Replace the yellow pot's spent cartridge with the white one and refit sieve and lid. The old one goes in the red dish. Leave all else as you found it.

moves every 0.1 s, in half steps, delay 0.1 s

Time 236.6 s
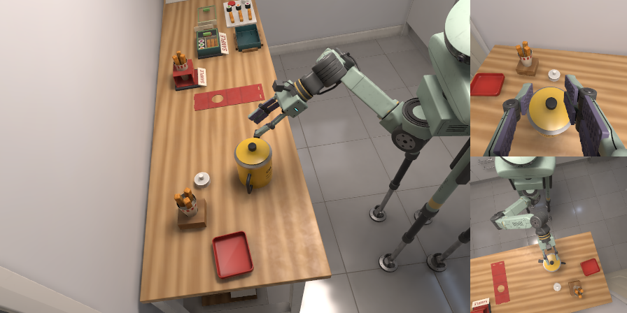C552 R498675413421559485481499598046e572691492

hold
hold
R492522501
R484544500
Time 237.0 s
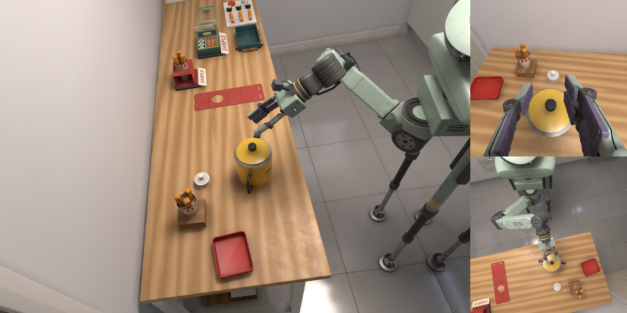C552 R497675413420558486483500599046e572691492

R478560501
R480564501
R484568502
R488568502
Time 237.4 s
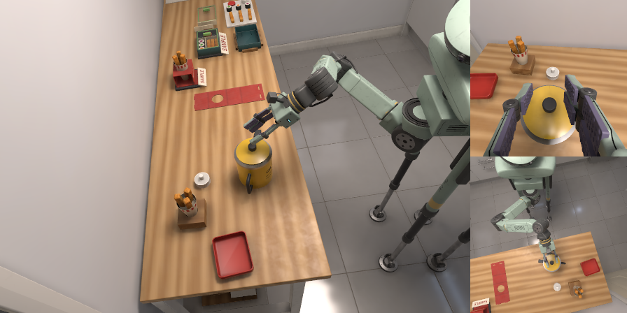C552 R493688414420558486483500599046e571696494

R494562501
R498550500
R500526500
R500510500
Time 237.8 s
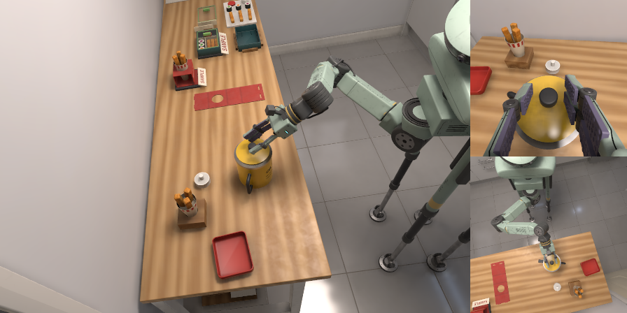C552 R492699414420558486483500599046e571703498

hold
hold
R500500500500500500460
R500500500500500500460
R500500500500500500460
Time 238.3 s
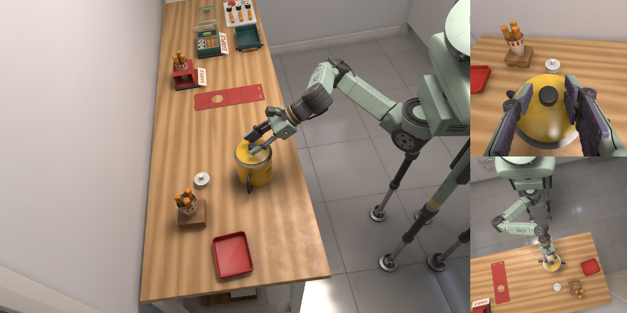C552 R492700414420558486483500599045e571704498

R500500500500500500461
hold
hold
hold
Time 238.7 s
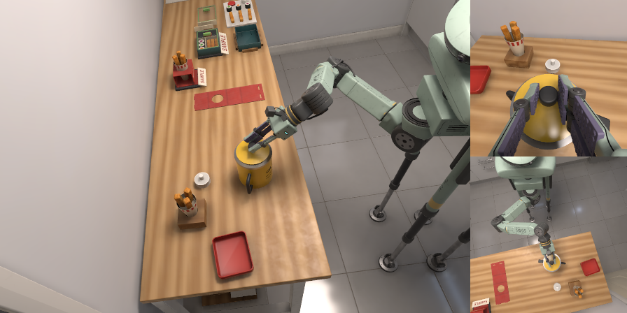C552 R492700414420558486483500599026e571704498

hold
hold
hold
R500476498
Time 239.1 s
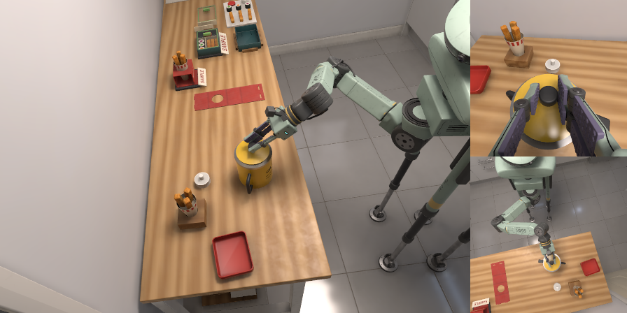C552 R492700414420558486483500599026e571704498

R501454496
R510450483
R520464465500498500500
R530480439e481472462
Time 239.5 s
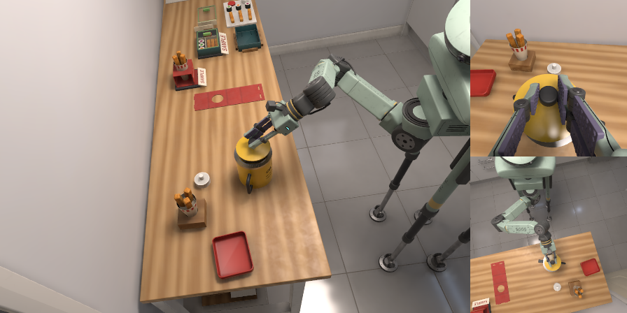C552 R493692412420558486483500599026e571699496

R542492418e473472451
R546506407500498500500
R544518409
R542534418
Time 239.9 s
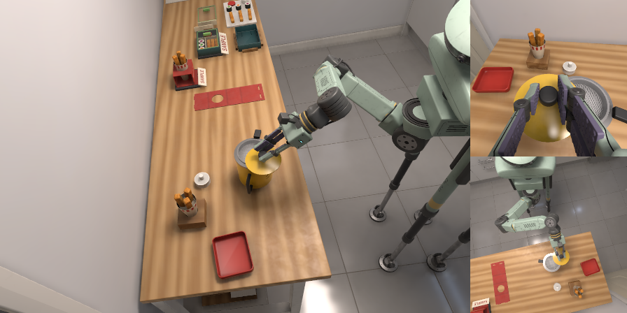C552 R501691395420558485482500598026e566694487

R537546429500498500500
R531564441
R524580452500496500500
R517594463
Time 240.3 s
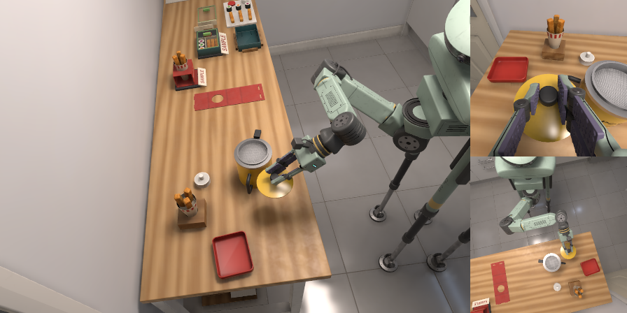C552 R508702381420558485481500598026e562691478

R515604474
R510604483500498498500
R507600489
R503580496
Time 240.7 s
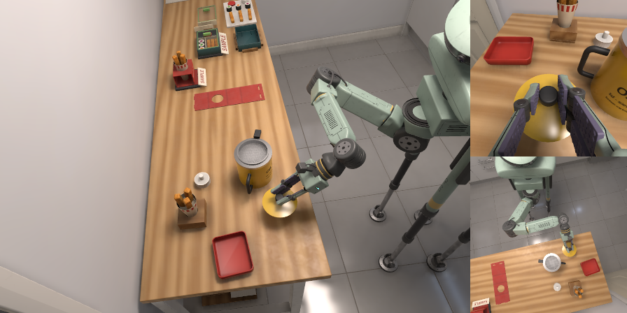C552 R511723376420558483480500598026e558698476

R502556500
R500526502
R500508500
hold
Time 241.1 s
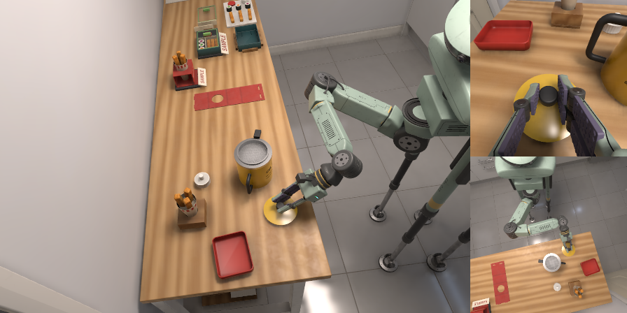C552 R511733376421559483479500598026e556703476

hold
R500500500500498500535
hold
R500500500500500500500
hold
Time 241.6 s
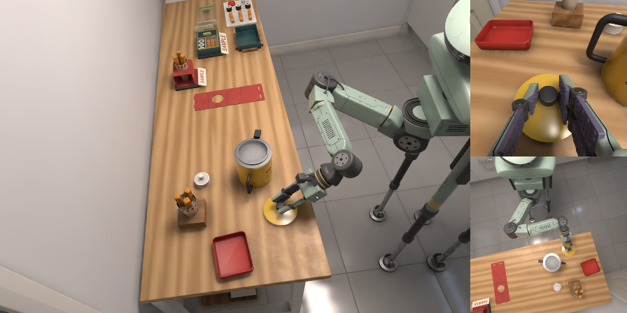C552 R511733376421559483479500598032e556703477

R500500500
hold
hold
hold
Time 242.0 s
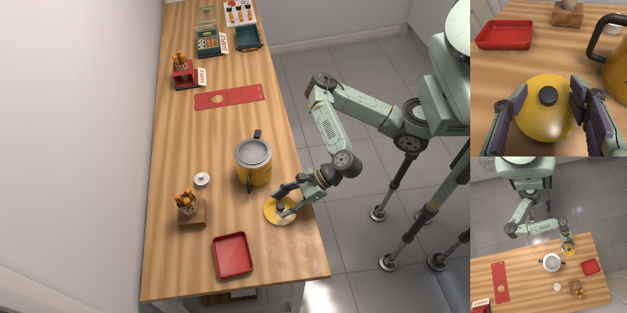C552 R511733376421559483479500598061e556703476

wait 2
R500470502500502500500
R499438504500504500500
R498412512500510500500
R495402523500516500500
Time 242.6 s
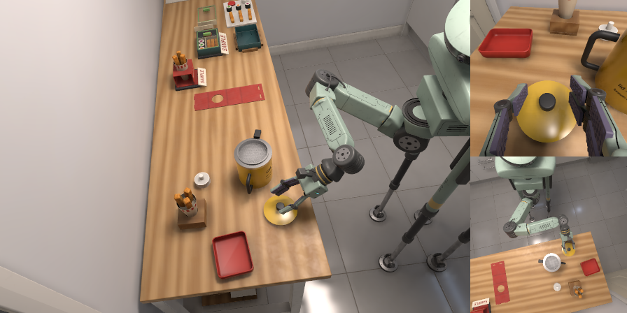C552 R511725376420559485481500598061e557700476

R491402540500518500500
R487408556500520500500
R483422573500520500500
R483434583500520500500
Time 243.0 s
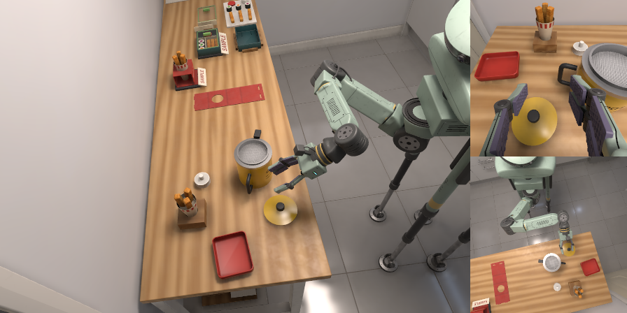C552 R509706385419559495494500600061e561691476

R479448598500520502500
R478458606500520502500e533502550
R476468610500520500500
R475474612500520500500
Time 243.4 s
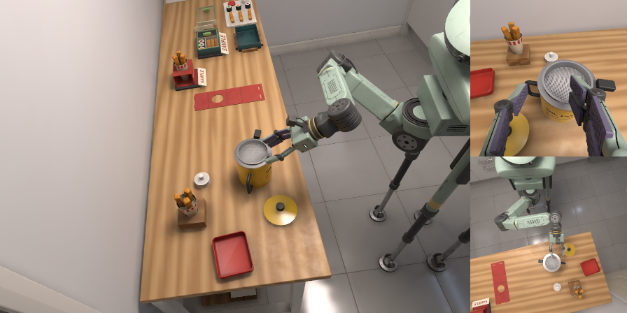C552 R505695406419559506508500600061e568689485

R478486608502520500500
R480496595502518500500
R487512566500514500500
R491522540500510502500
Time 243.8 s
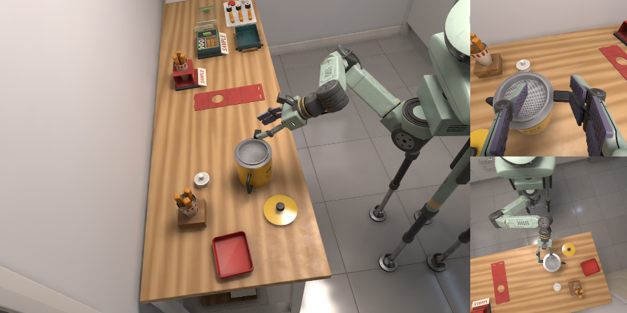C552 R501693427421559516520500598061e575691495

R496520517
hold
hold
hold
R490506501
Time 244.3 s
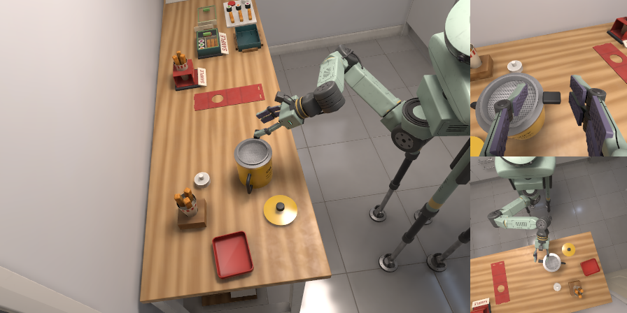C552 R500696430421558519523500597061e577693498

R482516504500502500500
R482530504
R490540503
R496544501
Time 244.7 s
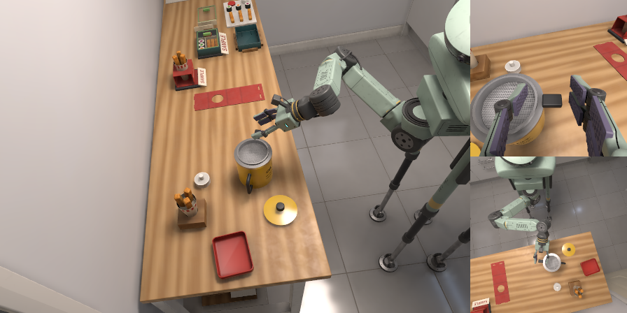C552 R497700431421558520524500597061e576694498

R500536500
R500522500
R500508500
hold
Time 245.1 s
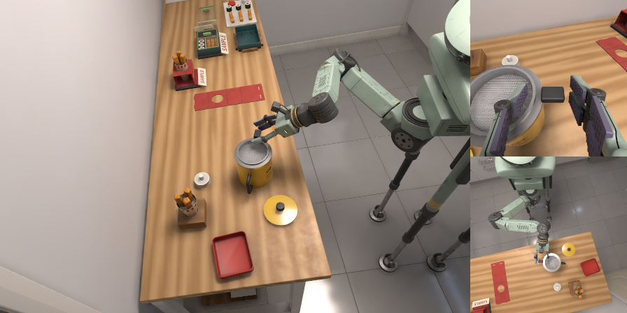C552 R497706431421558520524500597061e576697500

hold
R500500500500500498460
R500500500500500500460
R500500500500500500460
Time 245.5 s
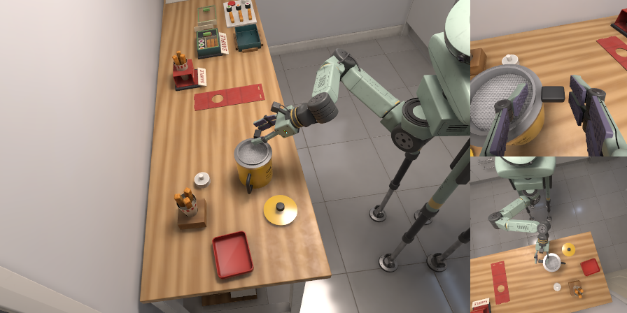C552 R497706431421559520524500597058e576697499

R500500500500500500460
R500500502500500500460
R500500500500500500490
R500500500500500500490
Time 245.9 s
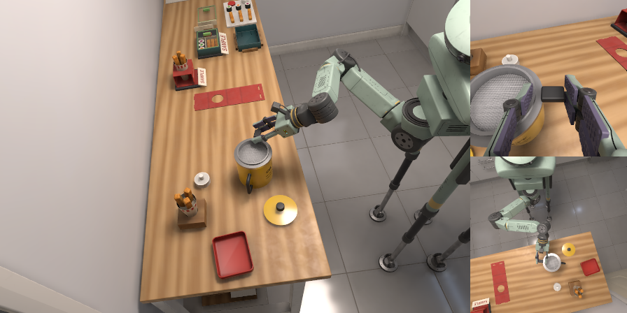C552 R497706431421558520524500597045e576697499

R500500500500500500490
hold
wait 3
R500480500
R496462503
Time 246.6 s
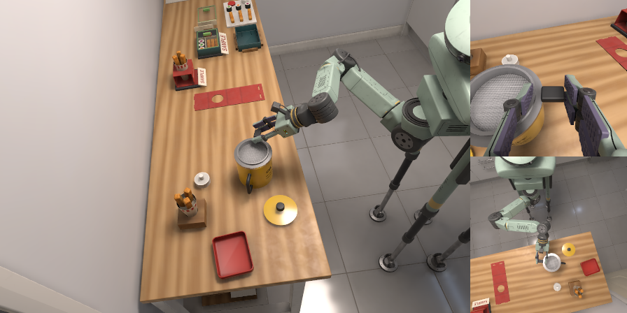C552 R497706431421558520524500597045e576697500

R482458517e499494496
R464468531
R440478552
R428482564500502502500
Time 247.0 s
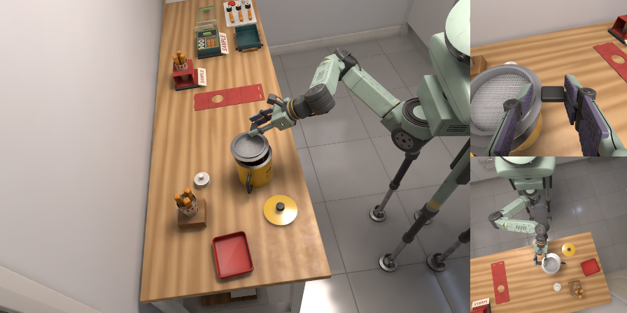C552 R493699434422559520524500597045e576696499

R424490569
R430498564500502502500
R439516555
R447534545500502502500
